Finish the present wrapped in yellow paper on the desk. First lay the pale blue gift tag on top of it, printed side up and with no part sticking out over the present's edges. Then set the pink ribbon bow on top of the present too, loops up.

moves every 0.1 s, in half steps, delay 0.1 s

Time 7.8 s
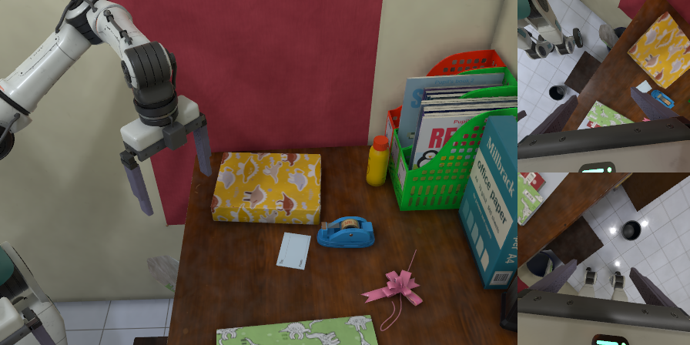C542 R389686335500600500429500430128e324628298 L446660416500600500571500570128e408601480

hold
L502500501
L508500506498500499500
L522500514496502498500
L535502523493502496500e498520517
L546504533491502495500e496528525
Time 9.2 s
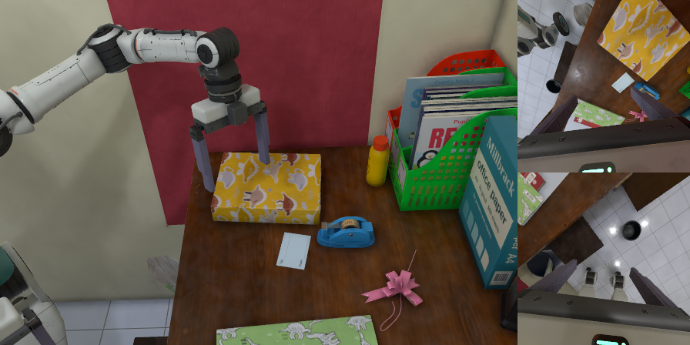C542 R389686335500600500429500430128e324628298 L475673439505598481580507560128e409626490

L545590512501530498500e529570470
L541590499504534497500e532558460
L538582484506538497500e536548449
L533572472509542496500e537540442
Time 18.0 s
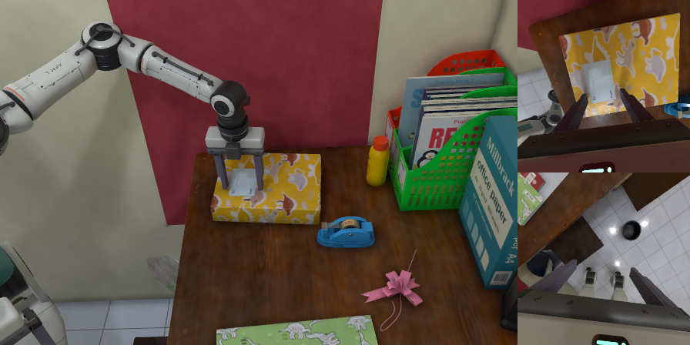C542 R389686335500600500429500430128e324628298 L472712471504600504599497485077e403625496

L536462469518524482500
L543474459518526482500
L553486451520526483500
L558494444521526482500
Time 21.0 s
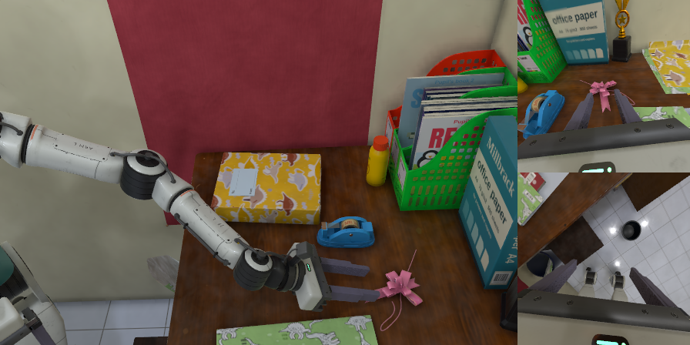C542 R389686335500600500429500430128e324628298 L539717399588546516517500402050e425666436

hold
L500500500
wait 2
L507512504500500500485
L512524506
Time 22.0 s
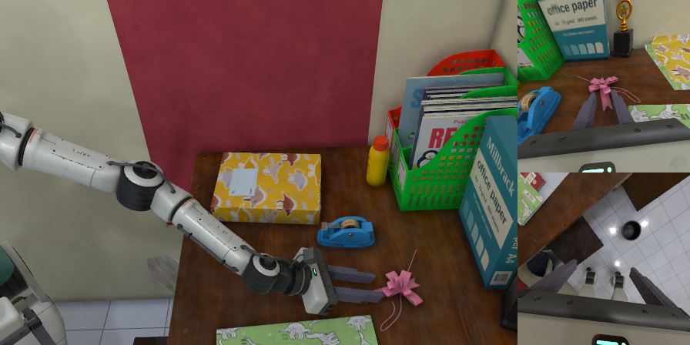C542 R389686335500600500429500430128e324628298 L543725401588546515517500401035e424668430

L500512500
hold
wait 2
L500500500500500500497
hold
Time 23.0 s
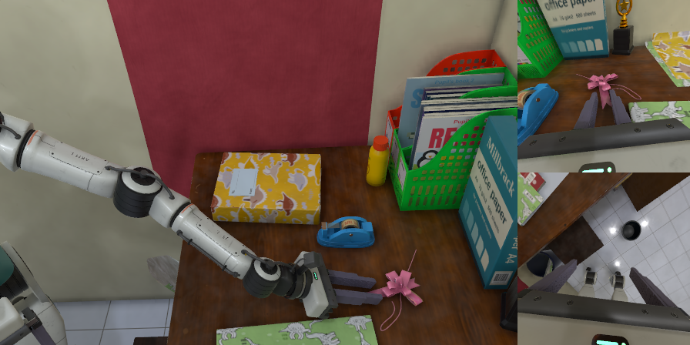C542 R389686335500600500429500430128e324628298 L543727401588546515517500401029e423669427

hold
L500500500500500500497
hold
L500500500500500500497
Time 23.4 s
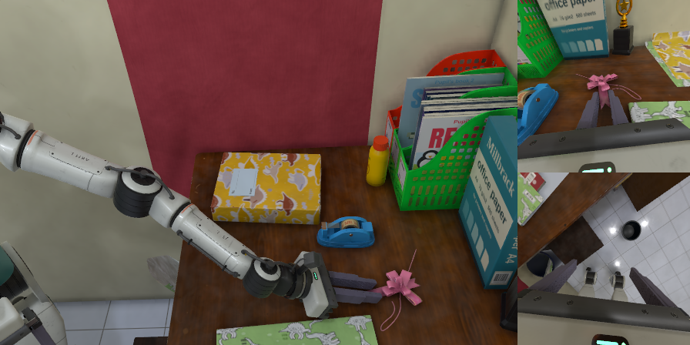C542 R389686335500600500429500430128e324628298 L543727401588546515517500401023e423669427

hold
hold
hold
hold
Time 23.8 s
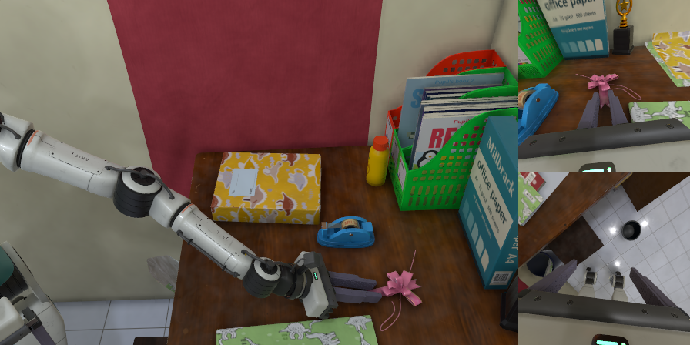C542 R389686335500600500429500430128e324628298 L543727401588546515517500401022e423669427

L498480504500500500497
L497458505500498500496
L494432511500494500508
L492412512500492500500
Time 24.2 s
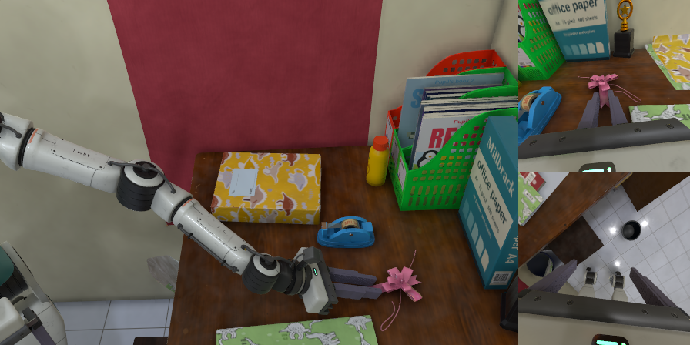C542 R389686335500600500429500430128e324628298 L543722402588546515517500401021e424668431

L489400517500492500500
L485402524500490500500
L472416542500484500500e509466548
L458434559500478500500
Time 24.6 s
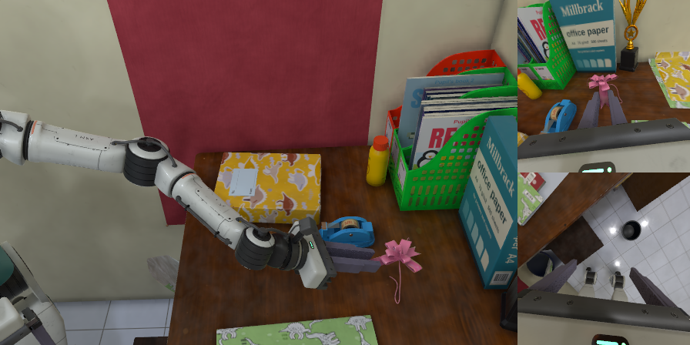C542 R389686335500600500429500430128e324628298 L540702406587546521523500403020e427661442

L444462577500474500500
L437488587500470500508
L434502592500470500500
L434506592502470501500
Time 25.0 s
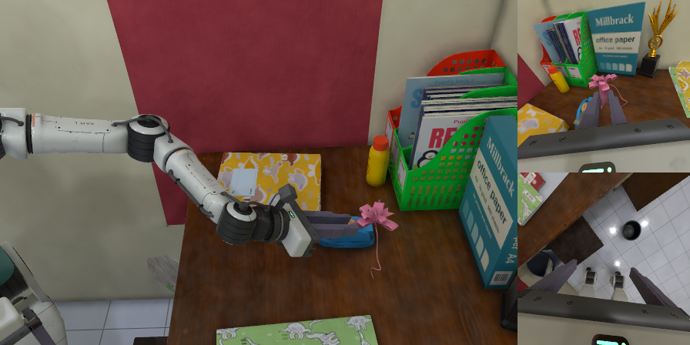C542 R389686335500600500429500430128e324628298 L529692421582545536540499409020e426657455

L433508591502470501500
L433508591500468500500
L432508593500468500500
L433510591500470500500
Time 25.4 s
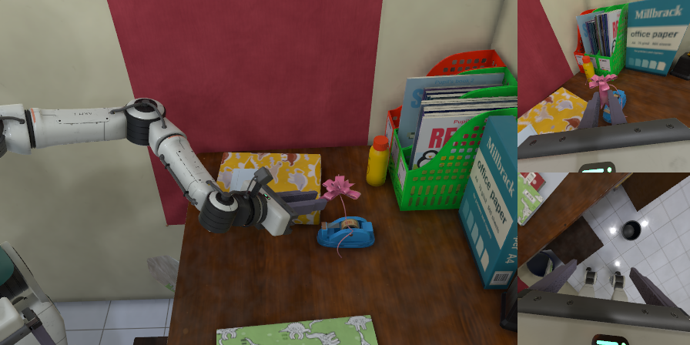C542 R389686335500600500429500430128e324628298 L514693441572545553559500419020e423654467

L433512589500470500500
L434514588499470502500
L440528577499474502500
L452544563500480500500
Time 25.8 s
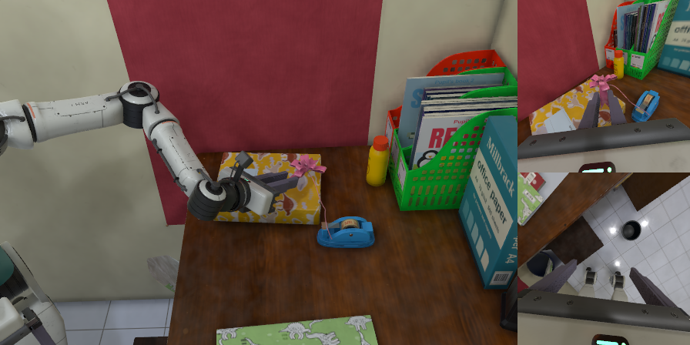C542 R389686335500600500429500430128e324628298 L499695460559545567575500434020e419650477

L470562541502488501500
L486570518
L495560504500498500500
L499540502498500499508
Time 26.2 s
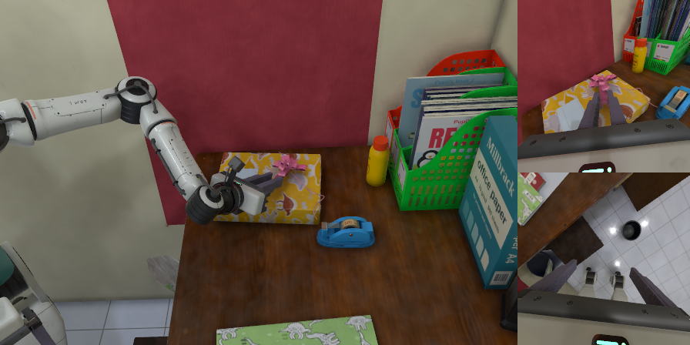C542 R389686335500600500429500430128e324628298 L492707469552545572581500441019e417651479

L500520500
L500506500
hold
hold
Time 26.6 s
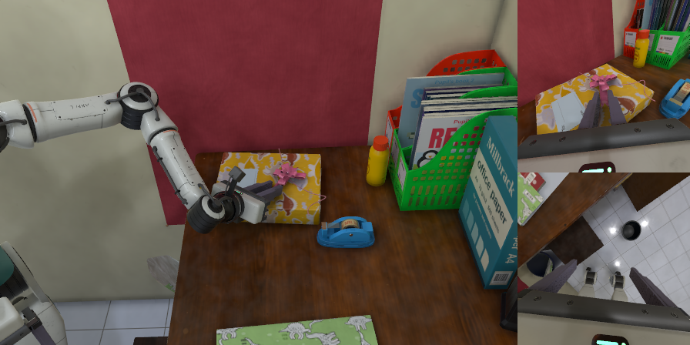C542 R389686335500600500429500430128e324628298 L492713470552545572581500441019e417653478

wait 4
L501498498
hold
hold
hold
L500500500500500500523
hold
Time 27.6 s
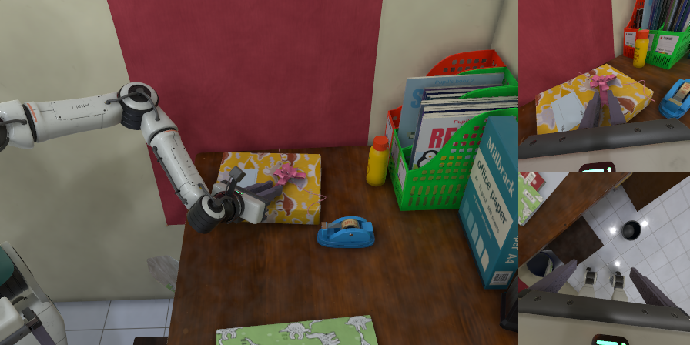C542 R389686335500600500429500430128e324628298 L492713469552545572581500441019e417653478

hold
hold
hold
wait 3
L497480496500500500540
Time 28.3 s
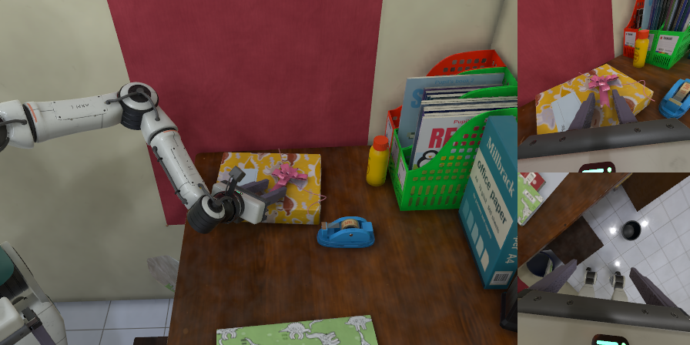C542 R389686335500600500429500430128e324628298 L492713469552545572581500441042e417653478

L493458492500500500540
L488432485500498500540
L482416475500498500540
L475414465500500500535
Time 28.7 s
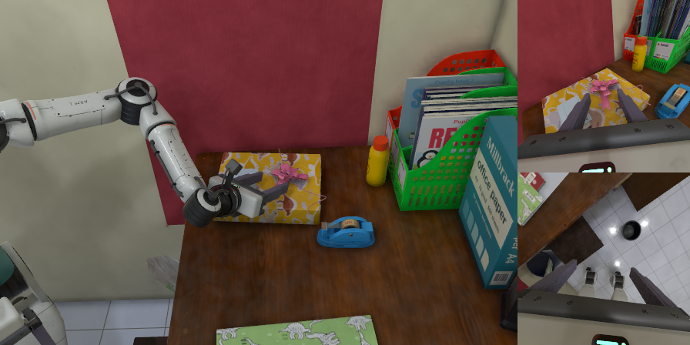C542 R389686335500600500429500430128e324628298 L490704467552546572581500442075e417650479

L472424463e508482493
L480448474e507490490
L489472486e506490492
L493486487502500501500e509480491
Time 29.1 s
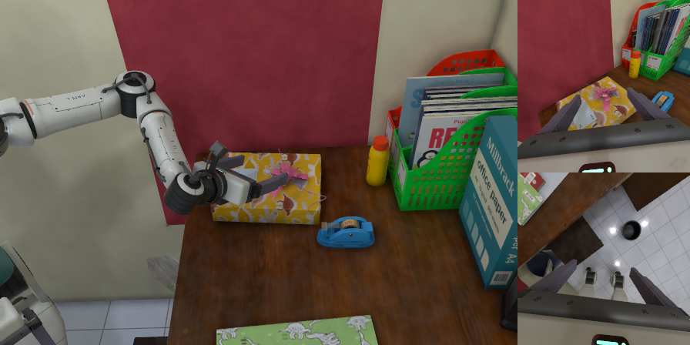C542 R389686335500600500429500430128e324628298 L485688460552546572581499441110e418646479

L496486491e508476493
L497490496e505484496
L497498501e503490499
Le500496500
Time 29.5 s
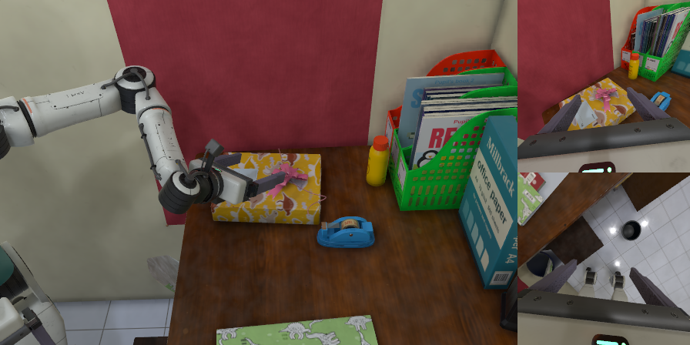C542 R389686335500600500429500430128e324628298 L484685458552545572581500441110e419642478

hold
hold
hold
hold
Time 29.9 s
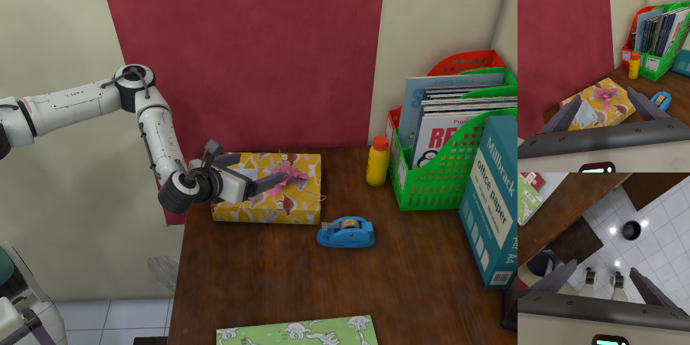C542 R389686335500600500429500430128e324628298 L484685459552545572581500441110e419641478

hold
hold
hold
hold
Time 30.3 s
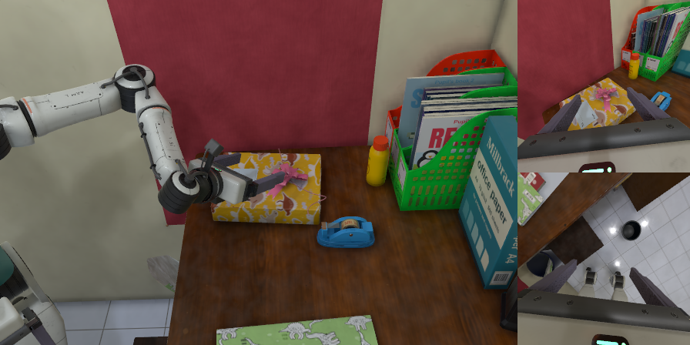C542 R389686335500600500429500430128e324628298 L484685459552545572581500441110e419641478

hold
hold
hold
hold
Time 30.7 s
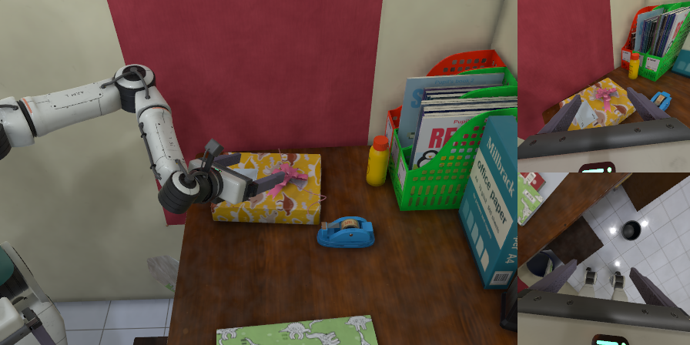C542 R389686335500600500429500430128e324628298 L484685459552545572581500441110e419641478

done
